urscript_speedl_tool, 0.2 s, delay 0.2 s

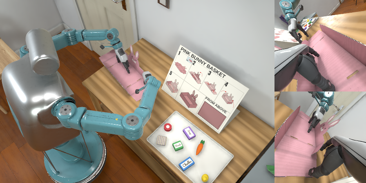R -46 1226 885, -2 99 17, -15 -17 97, 48, tips 15 4 124, 15 90 124, 6 44 75. L -195 1256 1051, 0 100 -1, -59 1 81, 72, tips 15 13 122, 15 -104 124, 6 -44 74. Base. Camera 1268, -7 83 56, 100 8 0

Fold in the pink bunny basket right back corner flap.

speedl(in_tool([0.044, 0.108, 0.032, 0.36, 0.03, -0.26]), a=5) # right
rq_move(129) # right
set_thumb([0.000, 0.000, 0.000]) # right
set_index([0.000, 0.000, 0.000]) # right
set_middle([0.000, 0.000, 0.000]) # right
speedl(in_tool([0.000, 0.000, 0.000, 0.00, 0.00, 0.00]), a=5) # left
rq_move(105) # left
set_thumb([0.000, 0.000, 0.000]) # left
set_index([0.000, 0.000, 0.000]) # left
set_middle([0.000, 0.000, 0.000]) # left
set_base([0.000, 0.000, 0.00])
